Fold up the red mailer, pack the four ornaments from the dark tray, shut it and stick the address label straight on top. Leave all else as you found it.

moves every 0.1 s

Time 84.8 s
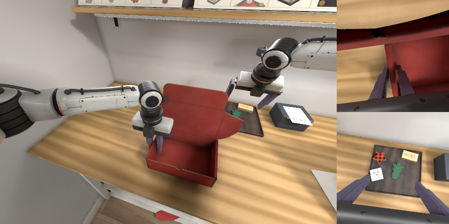C542 R581591364512591539595500469128e612515276 L488619325500600500595500470024e418543299 E500542

L500480500
L500460501e499477501
L500451501
L499451501500502500520
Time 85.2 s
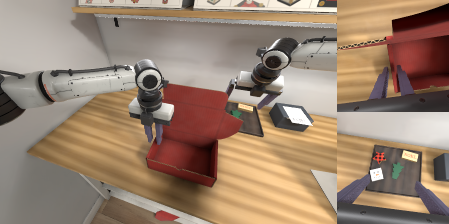C542 R581591364512591539595500469128e612515276 L488602326500600500595500469024e417536299 E500542

L491460505502513497500
L483469510504525494500
L478474513505532492500
L478475513506533492500
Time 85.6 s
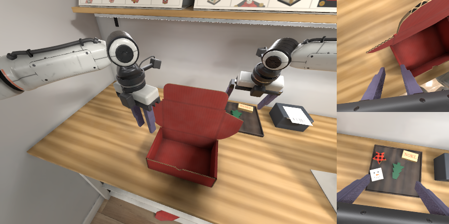C542 R581591364512591539595500469128e613515276 L482590329509600504581495441044e408531295 E500542

L478475513506533493500e472495485
L478474513506533493500
L478473513506533492500
L478475512506533492500
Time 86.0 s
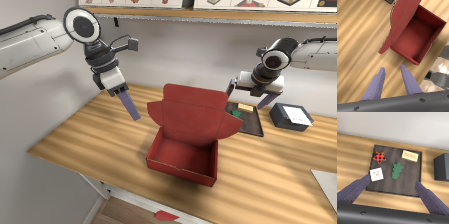C542 R581591364512591539595500469128e612515276 L471576336525597505536495407044e397530289 E500542

L478475511506533493500
L479476510506532493500
L487484506504521495500
L495495502501508499500
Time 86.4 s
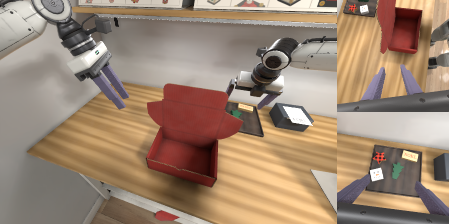C542 R581591364512591539595500469128e613515276 L464568339535594500499500400044e393531287 E500542

hold
L501500501
hold
R502501502501500500463 L500500500
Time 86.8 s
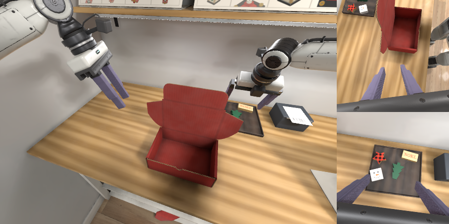C542 R581591364512591539595500469128e612515276 L464568339534594499499500400044e394531287 E500542

R520506516508502498500
R540513532514505496500
R547518542512508496500e501523507
R543520547507508497500
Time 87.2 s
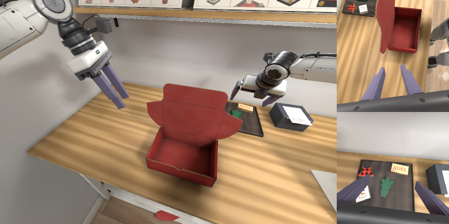C542 R596597378520584550592501461128e614521277 L464568339534594500499500400044e393531287 E500542

R537524547503507498500
R532527542
R521519525501502499500
R508507509
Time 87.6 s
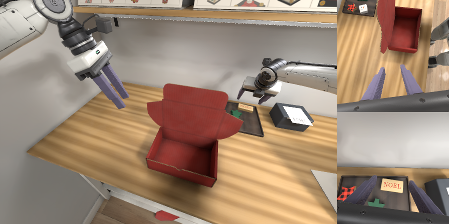C542 R608606392524584549590500457091e605531286 L464568339534594500499500400044e393531287 E500542

hold
hold
hold
hold
hold
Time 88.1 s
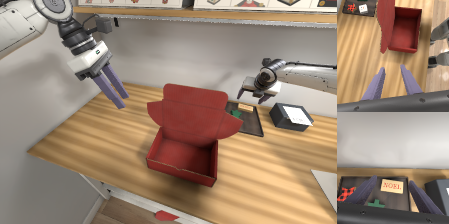C542 R608606392524583550590500456091e605531287 L464568339534594500499500400044e393531287 E500542

R500513500500500500496
R501527501
R500531501
R500526500e494510502
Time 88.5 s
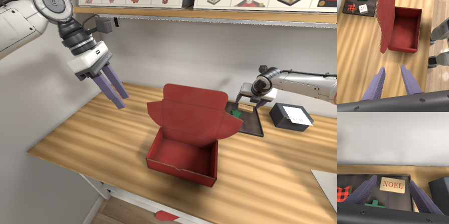C542 R608615393524583550590500456087e603536288 L464568339534594500499500400044e393531287 E500542

R500517499
R500507500
R500502500
R500501500
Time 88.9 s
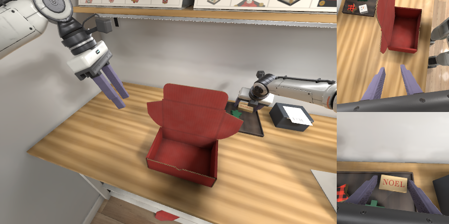C542 R608619392524583550590500456087e602537289 L464568339534594500499500400044e394531287 E500542

R500501500500500500475
hold
hold
hold
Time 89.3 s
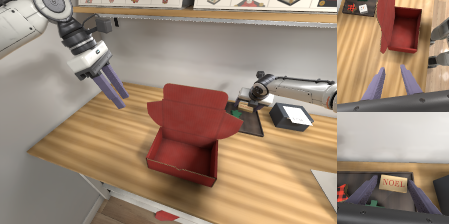C542 R608619393524583550590500456079e602538289 L464568339534594500499500400044e394531287 E500542

hold
hold
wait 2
R500484499
R498468497
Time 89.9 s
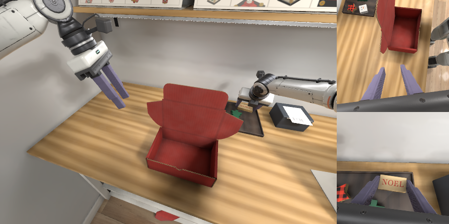C542 R608617392525583550590500457074e603536288 L464568339534594499499500400044e394531287 E500542

R493457486
R488456472e523468479
R484459462e525468474
R481464456498500500500
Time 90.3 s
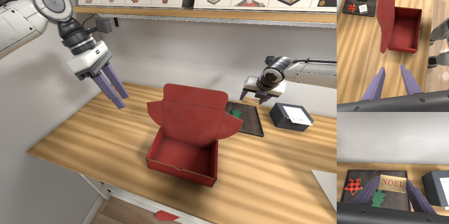C542 R603599382524583551590500457074e612524280 L464568339534594499499500400044e394531287 E500542

R479467453
R478468452497500500500
R477469451497500500500e514484476
R477470451497500500500e511484478
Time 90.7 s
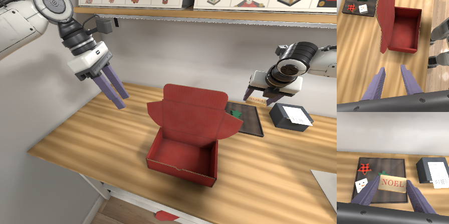C542 R593584362524584549590499457074e620516268 L464569339534594499499500400044e393531287 E500542

R477470451496500500500e508486481
R476470451496499500500e506487483
R474471451496499500500e503487486
R473473451495499500500e500486490
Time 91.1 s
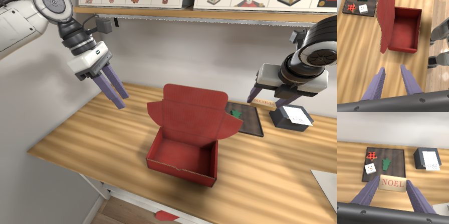C542 R583571340524585546591497458074e623511260 L464568339534594499499500400044e393531287 E500542

R471475451494499500500e496483494
R467478452494499500500e491479498
R461484455494498500500
R455492461494497500500
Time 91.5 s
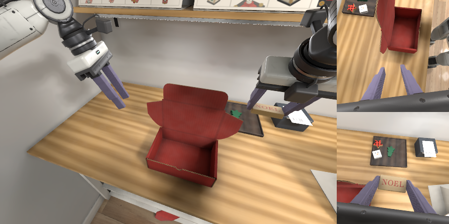C542 R568561320523588541592494461074e620503259 L464568339534594499499500400044e394531287 E500542

R449504473495497500500
R444516486497496501500e461480530
R444525501501496501500e456486534
R446530511504496502500e454495536
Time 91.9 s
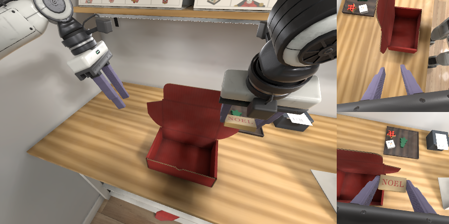C542 R546566314522589540594493465074e604494271 L464568339534594500499500400044e394531287 E500542

R447532518505496502500e452501535
R449532523506496502500e451506533
R450533525507496502500e451511530
R452534526507497502500e452516527
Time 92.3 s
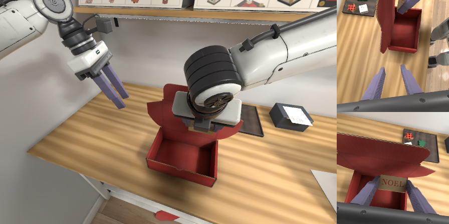C542 R524580323519586548595497470074e582496286 L464568339534594500499500400044e394531287 E500542

R456538525506498502500e454522524
R463542521504498502500e459525520
R477546512
R491548504
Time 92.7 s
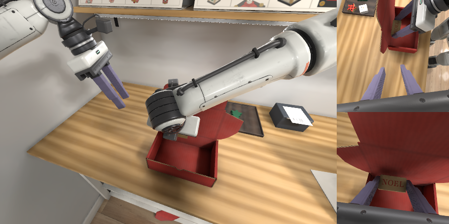C542 R510598331517583553596499471074e565506295 L464568339534594500499500400044e394531287 E500542

R498548501
R499544500e489526509
R500535500e491521506
R500526500e493516504
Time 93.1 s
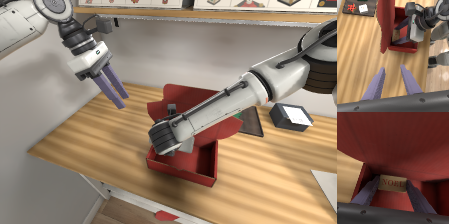C542 R509616332516583554596500472074e560518299 L464568339534594500499500400044e394531287 E500542

R500514499
hold
R500500500
hold
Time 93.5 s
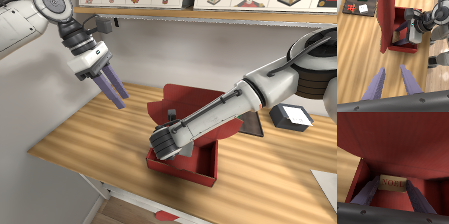C542 R509620332515583554596500472074e559520299 L464568339534594500499500400044e394531287 E500542

hold
R500500500
R500500500500500500510
R500500500500500500509
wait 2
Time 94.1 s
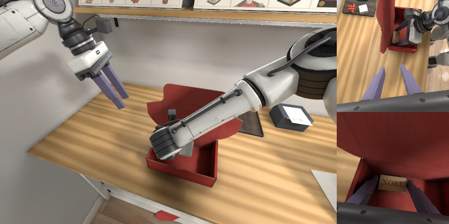C542 R509620332515583554596500472084e559520299 L464568339534594500499500400044e394531287 E500542

R500488500
R500466500
R500450500e512468490
R500446500e511465487
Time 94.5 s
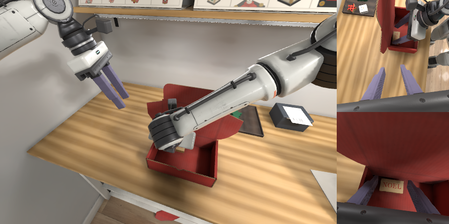C542 R509607332515583554596501472083e563512297 L464568339534594500499500400044e393531287 E500542

R510451494498499499489e523470486
R528461484495496500500e543476483
R544475476492493501500e561483479
R554488472489491501500e571493473
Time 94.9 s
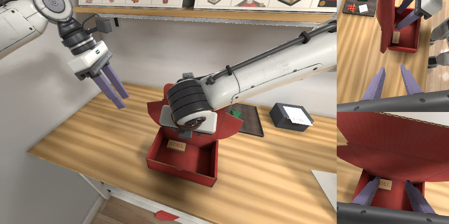C542 R520590326512586549598500478072e580501289 L464568339534594500499500400044e394531287 E500542

R558497471487490501500
R559503472486490501500
R560507473486490500500
R561509476487490500500
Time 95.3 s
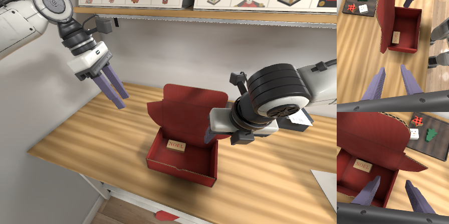C542 R545590313503594533600499494072e613507272 L464568339534594500499500400044e393531287 E500542

R562512482489492500500e552531447
R564515491493495500500e541533447
R562517504496497499500e531537456
R559518518e519532470
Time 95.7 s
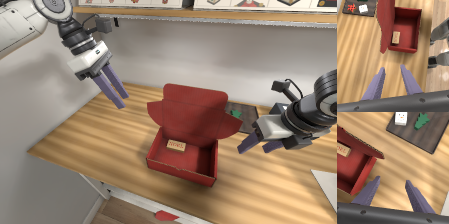C542 R571595310499597523600500503072e632522249 L464568339534594500499500400044e393531287 E500542

R551520532498500499500
R540519545498500499500
R526517555
R511514562499499499500e477490547
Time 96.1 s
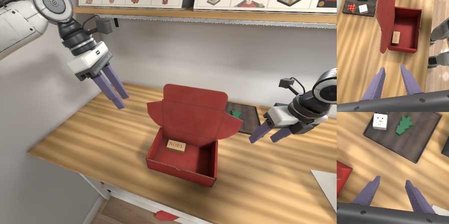C542 R587602324499598520600501504072e631525252 L464569339534594500499500400044e393531287 E500542

R496511564e468489555
R483508562500499499500e462495556
R474506560500499499500e457500553
R468505557e452503550
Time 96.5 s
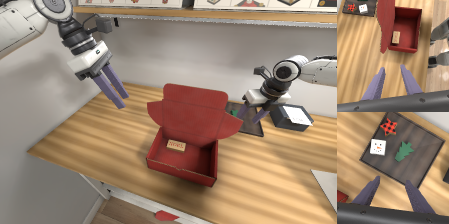C542 R583606354499598518600500506072e615522276 L464568339534594500499500400044e394531287 E500542

R464503555500499499500
R461502552
R467502541
R482502521501500500500
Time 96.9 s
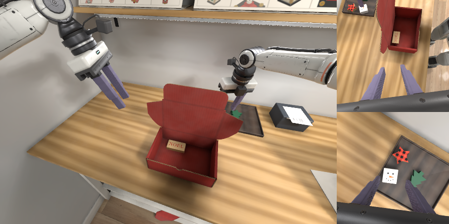C542 R568606375499599517600500507072e593527293 L464569339534594500499500400044e394531287 E500542

hold
hold
hold
hold
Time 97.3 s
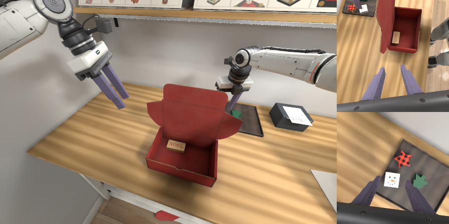C542 R567607377498598517600500507072e591528294 L464568339534594500499500400044e393531287 E500542

R500512500500500500497
R500524500
R500527500
R500522501
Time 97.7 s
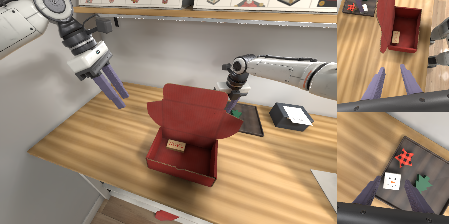C542 R566614377498599517600500507069e590532295 L464568339534594500499500400044e393531287 E500542

R500515500
R500508500e498501501
hold
hold
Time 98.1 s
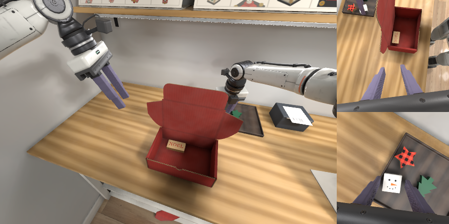C542 R567619377498598517600500507069e590534295 L464568339534594500499500400044e394531287 E500542

hold
R500500500500500500471
hold
hold
hold
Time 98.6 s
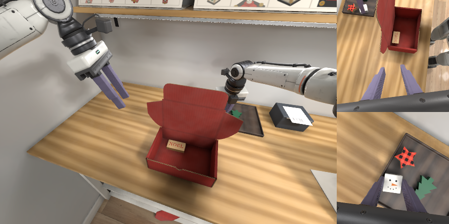C542 R567619377498598517600500507049e590534295 L464568339534594500499500400044e394531287 E500542

hold
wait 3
R500486499
R503472496
R514470482
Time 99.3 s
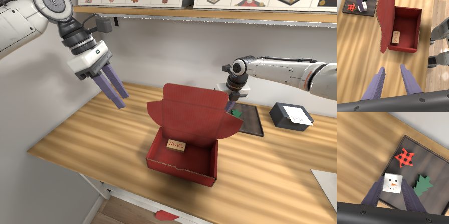C542 R567613376499598518600500507049e591530294 L464568339534594500499500400044e394531287 E500542

R525478465
R532486456500502500500e548479466
R534493453499505500500
R534497451498506500500
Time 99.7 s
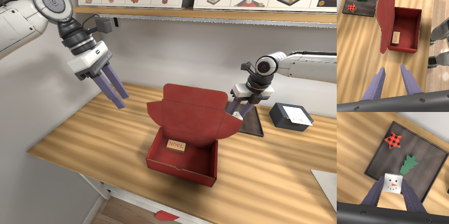C542 R579606359500598519600500504049e611522280 L464568339534594500499500400044e393531287 E500542

R532499450498506500500
R527497448499506500500
R520495445499506500500e531503454
R507492444499507500500e526504455
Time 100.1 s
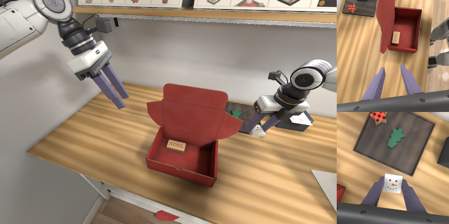C542 R591604336501598519600500495049e627523260 L464568339534594499499500400044e393531287 E500542

R495490444499507500500e520510461
R481487448498506500500e513510473
R470485454498506500500e505503488
R461485462498506500500e498492503
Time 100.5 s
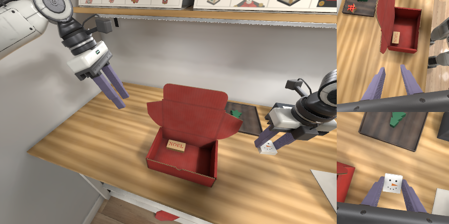C542 R583598314503598518599500485049e633526248 L464568339534594500499500400044e393531287 E500542

R454485469499507500500e491484517
R448486478499507500500e482477532
R445488486499506501500e472473541
R443490494499505501500e465472545
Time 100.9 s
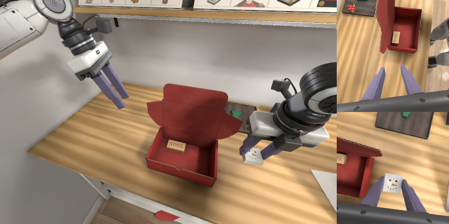C542 R562592304505598517597499476049e626517260 L464568339534594500499500400044e394531287 E500542

R442491500499505501500e457474547
R441494505e451478545
R441499508500501501500e449485540
R445511508e450495536
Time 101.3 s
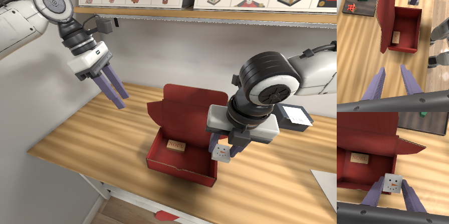C542 R537590306506598516596499471049e605507279 L464568339534594500499500400044e394531287 E500542

R453523508e455504531
R471535505e470513523
R489543502e486520516
R498544501e493522512
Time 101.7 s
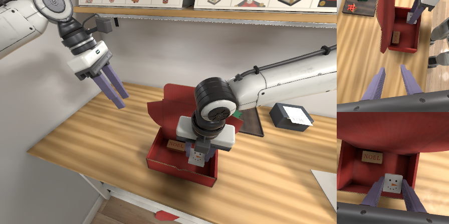C542 R524604308506598516596499471049e591512290 L464568339534594500499500400044e394531287 E500542

R500541500e493522510
R499532500e496517507
R499523500
R500513500
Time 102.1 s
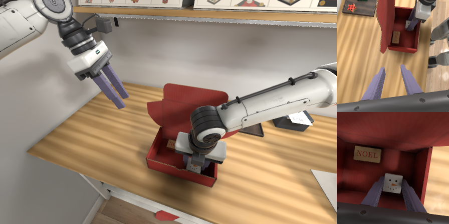C542 R524618308505598517596500471049e588519294 L464568339534594500499500400044e394531287 E500542

hold
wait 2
R500500500500500500510
R500500500500500500509
hold
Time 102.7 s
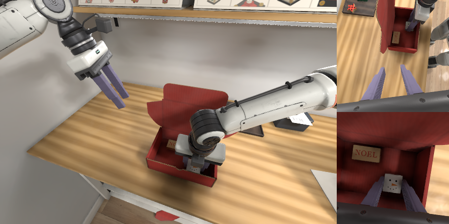C542 R524619308505598517596500471057e588520294 L464568339534594500499500400044e394531287 E500542

hold
hold
hold
R500488500
R500466500
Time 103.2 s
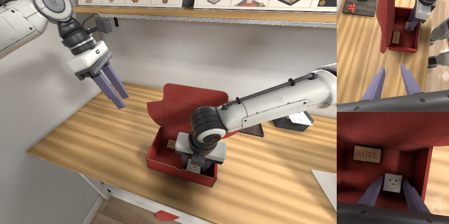C542 R524615308505598517596500471058e588519293 L464568339534594500499500400044e394531287 E500542

R501450500500500500520
R502446499e510471485
R515453497e519475480
R536463494500501499500e537485472
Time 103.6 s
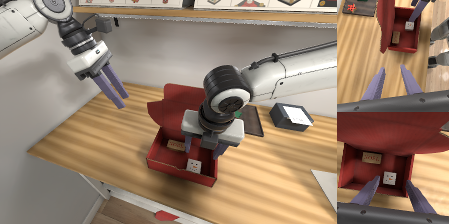C542 R529593307505598517596500471078e595508286 L464568339534594500499500400044e394531287 E500542

R554477491501501499500e551497463
R562492490501501499500e557509457
R564502492501501499500e555519453
R565507496501501499500e550526449
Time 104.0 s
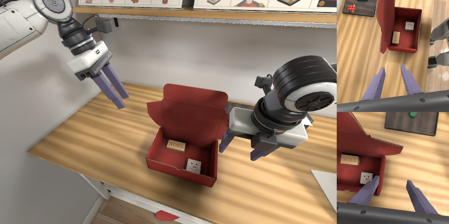C542 R555590304505598519595501470078e618511268 L464568339534594500499500400044e394531287 E500542

R564511503501501498500e541531451
R563515512502502498500e530530455
R559517524503503497500
R553517537505504496500
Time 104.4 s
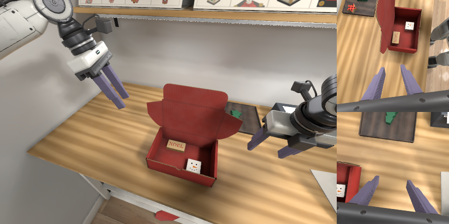C542 R581596311508597523594500467078e632524248 L464568339534594500499500400044e393531287 E500542

R545517547506504496500
R536516555507505496500
R527513561507505496500
R519511565507505496500e482491537
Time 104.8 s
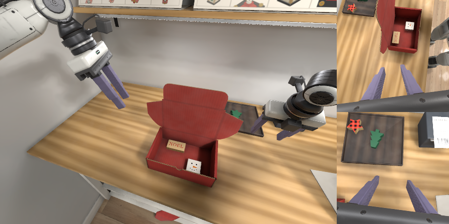C542 R595602335514594530592499460078e631526253 L464568339534594500499500400044e393531287 E500542

R510509567508504496500e476491543
R501507568508504496500e471494545
R492505567508504496500
R483503565508505496500
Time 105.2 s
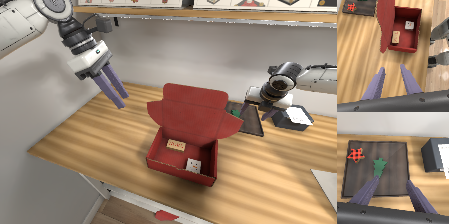C542 R595604363521590538589499454078e619523272 L464568339534594500499500400044e394531287 E500542

R475501563508505497500
R468500560508504497500e449507543
R463499556508503496500e444508539
R458498553507503497500e440513533
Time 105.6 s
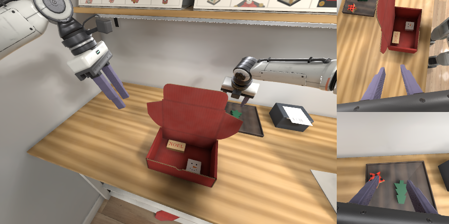C542 R581604388528585545586499448078e597526291 L464568339534594500499500400044e394531287 E500542

R464498540505502498500
R481499519
R495500505
hold
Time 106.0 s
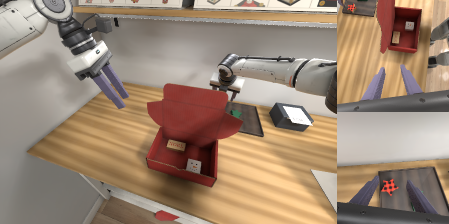C542 R574603396530583547585500447078e584530297 L464568339534594500499500400044e393531287 E500542

hold
hold
hold
R500501501
hold
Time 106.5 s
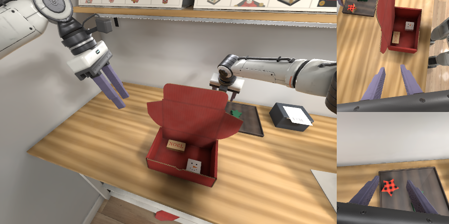C542 R574604396530583547585500447078e584530297 L464568339534594500499500400044e394531287 E500542

hold
hold
R500514499500500500490
R500527499
